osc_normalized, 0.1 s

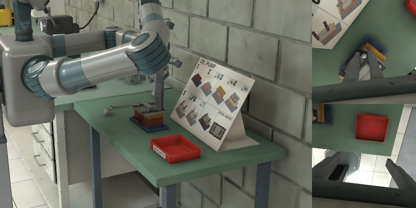R 428 -282 280, 0 0 -100, 0 -100 0, 128. L 580 -35 91, 0 0 -100, -66 -75 0, 21. Camera -258 -1834 756, 40 86 -31, 91 -42 0

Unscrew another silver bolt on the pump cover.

[0.000, 0.000, 0.000, 0.000, 0.000, 0.000, -1.00, 0.000, 0.000, 0.000, -0.004, -0.001, -0.340, 0.67]
